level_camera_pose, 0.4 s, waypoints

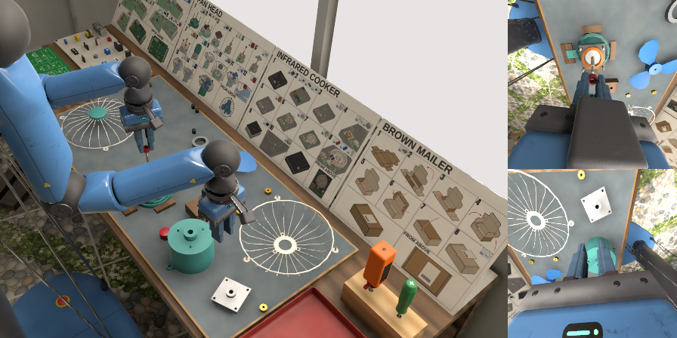R -40 931 757, 0 100 0, -67 0 -74, 21. L -251 934 1042, 0 100 0, 91 0 40, 16. Base. Camera 1131, 2 70 72, 100 -3 0
R490733439500600500433500426021 L437734511500600500591500540016 B500500500

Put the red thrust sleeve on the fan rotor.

L437744510500600500591500540000
